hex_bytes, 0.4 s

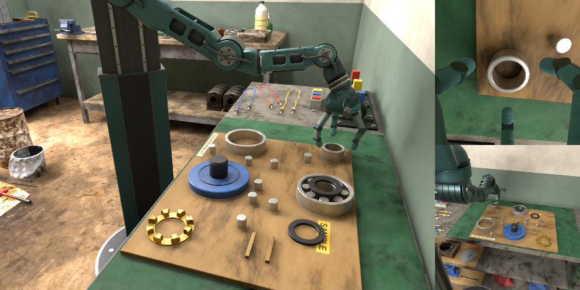R 346 430 872, 0 100 0, -76 0 65, 92, tips 0 -54 153, 47 27 153, -47 27 153. Base. Camera 502, 0 46 89, 100 1 0

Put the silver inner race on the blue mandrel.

80D81492C80080080079D80084F8007C07E08008407E0800800800800
